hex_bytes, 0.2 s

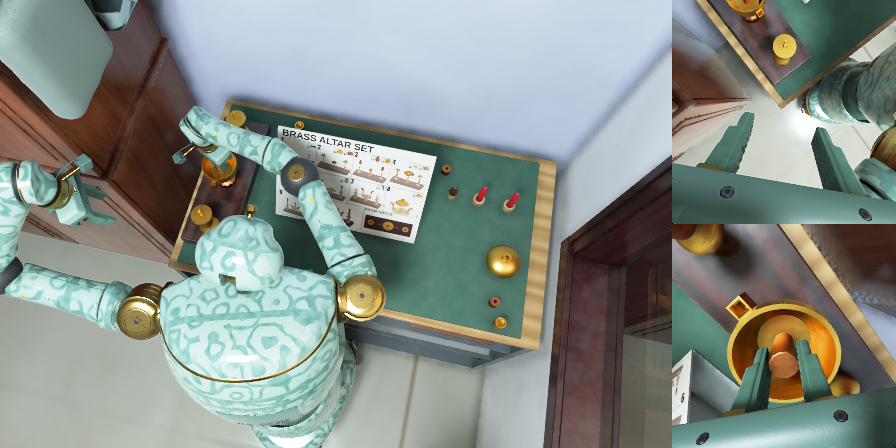R -361 1296 663, 0 100 0, -76 0 65, 26. L -535 1034 426, 28 95 15, 45 1 -89, 58. Base. Camera 1444, -2 94 35, 100 2 0

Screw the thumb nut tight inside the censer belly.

7FB8028007FE800D13D2180080080080080080079E800800800
